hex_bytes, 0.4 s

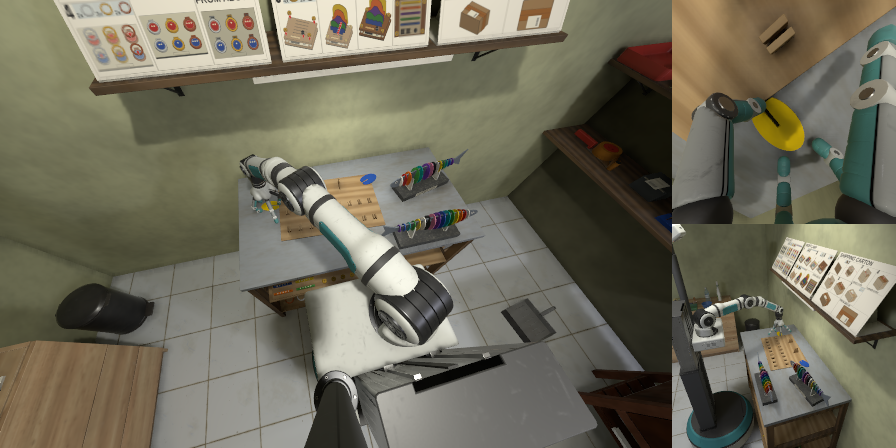R -322 876 631, 0 100 0, -98 0 -18, 77, tips 0 -47 147, 113 -37 129, 27 37 146, -27 37 147, -113 -37 129. Base. Head -14 59. Camera 897, 0 86 51, 100 0 0

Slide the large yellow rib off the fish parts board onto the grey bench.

80887F8247908037FF85C8008067F3800800800800800800800800800800800800800800800800800
